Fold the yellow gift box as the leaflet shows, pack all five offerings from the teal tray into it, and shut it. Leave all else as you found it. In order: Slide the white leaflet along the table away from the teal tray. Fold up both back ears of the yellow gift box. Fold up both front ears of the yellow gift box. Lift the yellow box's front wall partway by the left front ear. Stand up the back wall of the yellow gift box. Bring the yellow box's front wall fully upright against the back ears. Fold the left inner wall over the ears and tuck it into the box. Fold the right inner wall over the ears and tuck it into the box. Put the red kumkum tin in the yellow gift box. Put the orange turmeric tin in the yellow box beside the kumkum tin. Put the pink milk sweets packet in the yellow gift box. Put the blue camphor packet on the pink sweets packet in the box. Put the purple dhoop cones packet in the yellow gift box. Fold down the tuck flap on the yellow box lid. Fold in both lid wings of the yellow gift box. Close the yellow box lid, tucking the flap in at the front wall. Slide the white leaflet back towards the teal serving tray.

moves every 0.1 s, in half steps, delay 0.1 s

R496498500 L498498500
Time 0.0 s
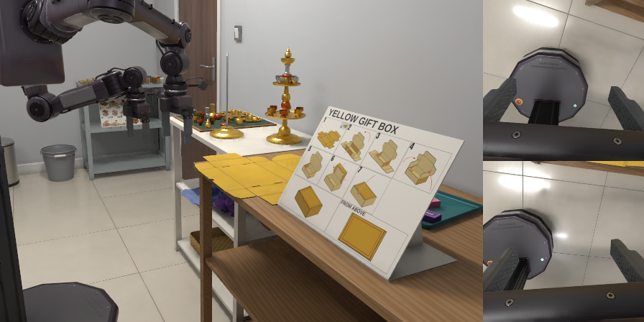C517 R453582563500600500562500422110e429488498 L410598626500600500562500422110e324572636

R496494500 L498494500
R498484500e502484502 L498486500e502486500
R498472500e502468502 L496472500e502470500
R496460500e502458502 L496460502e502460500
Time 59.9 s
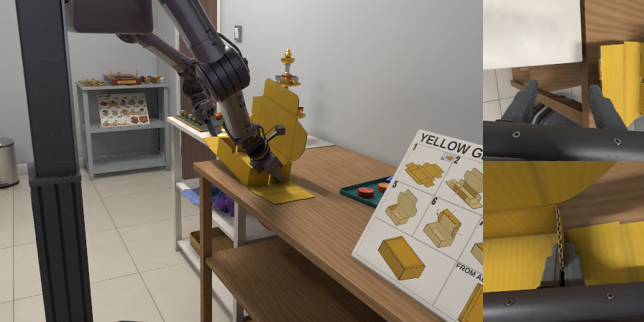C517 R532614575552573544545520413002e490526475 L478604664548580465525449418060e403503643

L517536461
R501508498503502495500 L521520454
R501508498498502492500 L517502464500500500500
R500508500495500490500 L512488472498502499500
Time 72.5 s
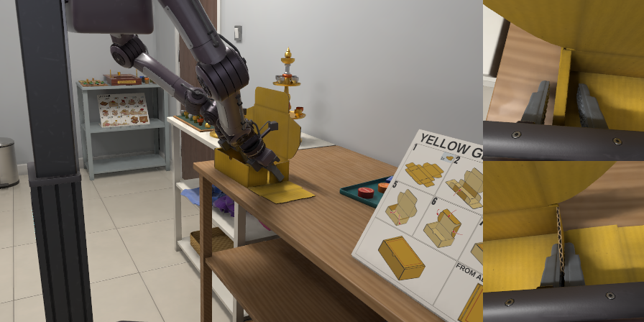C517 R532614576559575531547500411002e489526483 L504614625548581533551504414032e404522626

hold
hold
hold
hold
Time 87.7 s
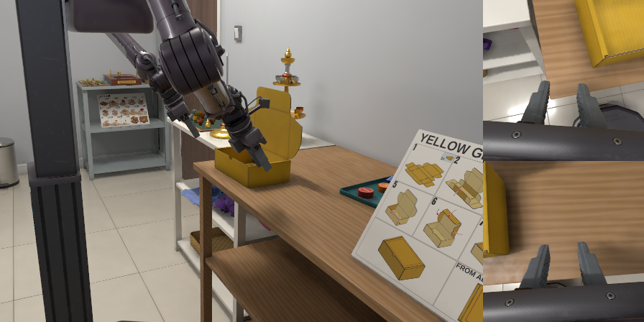C517 R517593535549584524544500410032e478517437 L462592623552585511520500402032e371487645

R499500497 B498497506
B497493515
B495489523
B494485530
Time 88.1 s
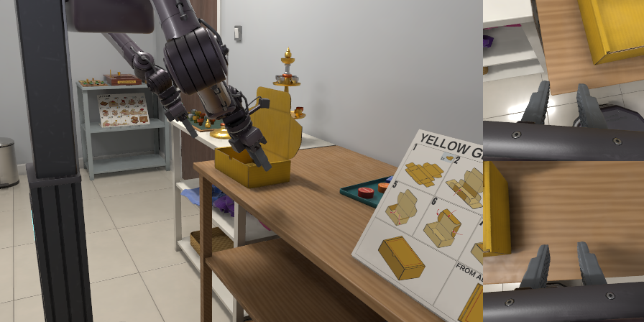C517 R516593537548584525548499412032e482517437 L458593622551585513524500403032e366487640

B492482537
B492479545
B491475551
B490472557
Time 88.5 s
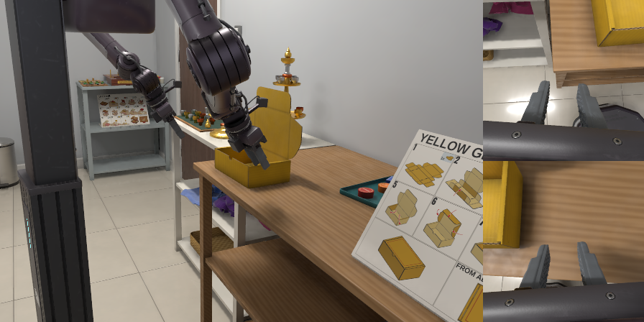C517 R515593540545584531557500418032e490517437 L447592618550585518534500406032e356487629

B488470562
B488468567
B487466571
B487464575
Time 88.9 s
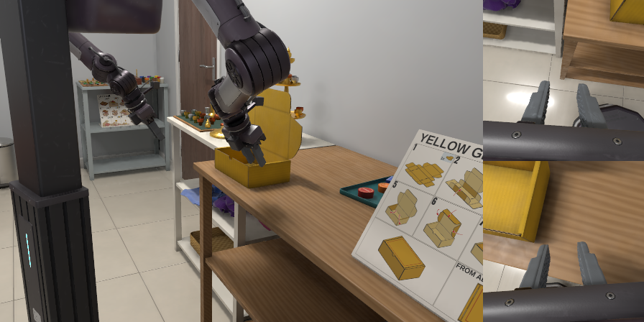C517 R511593546538584539572499431032e506517440 L430592610545585528552500415032e339487603

B486463577
B486461580
B486460581
L501498497 B486460582
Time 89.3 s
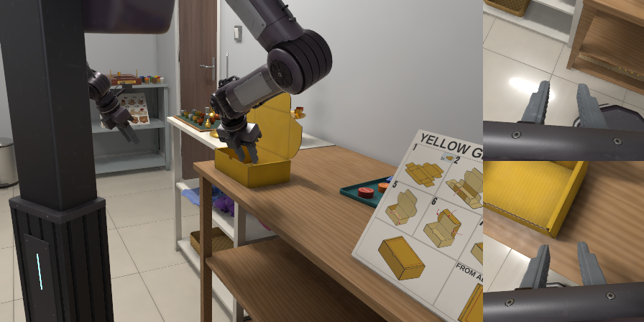C517 R505593552527584547587499450032e525517448 L411592595537585538571500429032e324487567

B486461582
B486461582
B486461580
B486462577
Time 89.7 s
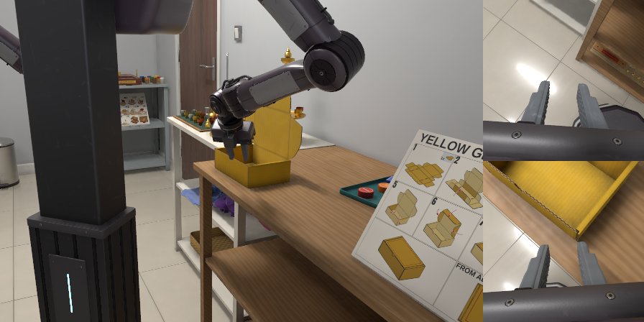C517 R498593557515584552596499473032e543517461 L396592574527585546586500449032e319487526

B486464574
B487466571
B488468567
B489471561
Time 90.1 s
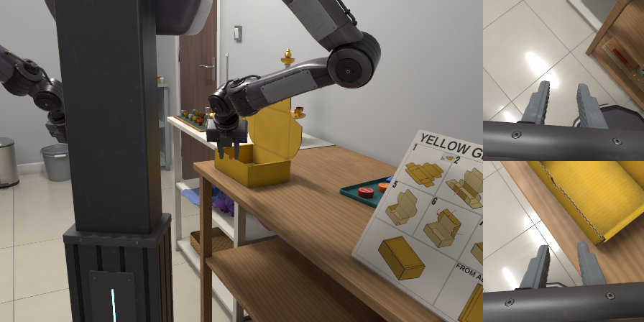C517 R491593559503584554600500496032e556517477 L387592553516585551595500470032e323487488

B490473556
B491476550
B492479543
B493483536
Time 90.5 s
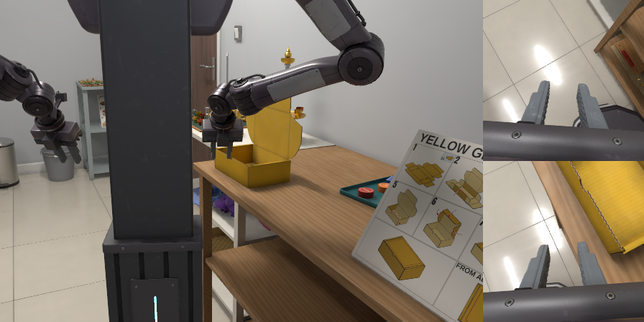C517 R485593560494584554599500512032e564517490 L384592537507585552599500486032e332487461

B494486529
B495490522
B497494514
B499497506
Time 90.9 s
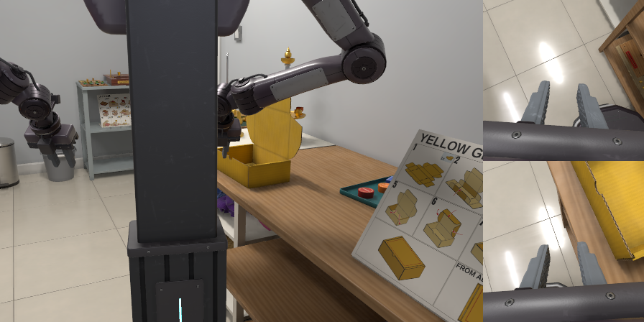C517 R482593560489584553598500520032e567517498 L383592529503585553600500494032e338487447

hold
hold
hold
hold
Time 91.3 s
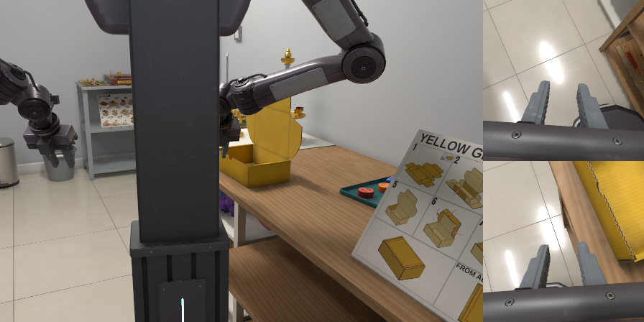C517 R482593560489584553598500521032e567517499 L383592529503585553600500495032e339487446

hold
R545502491499516502531
R588504487498532501500
R605506484496536501500
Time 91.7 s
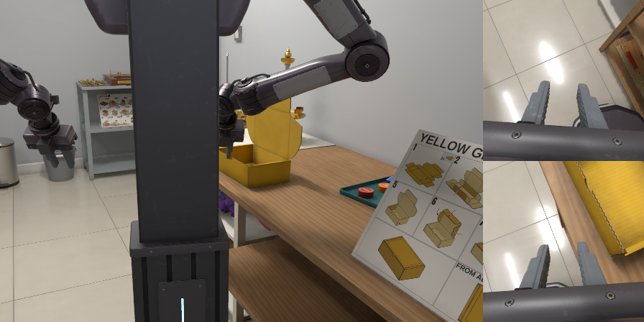C517 R488593559493584553599500513032e569516498 L383592529503585553600500495032e339487446

R603504484497536503500
R604504482497538503500
R603504484496538501500e535460475
R601506483496536501500
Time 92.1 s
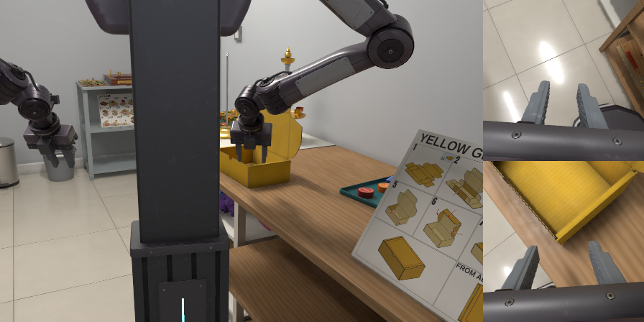C517 R511595556506586551599502484063e578508490 L383592529503585553600500495032e339487446

R601506483498536501500
R602506481498538501500
R600504481496538501500
R600504481496538501500e518468474
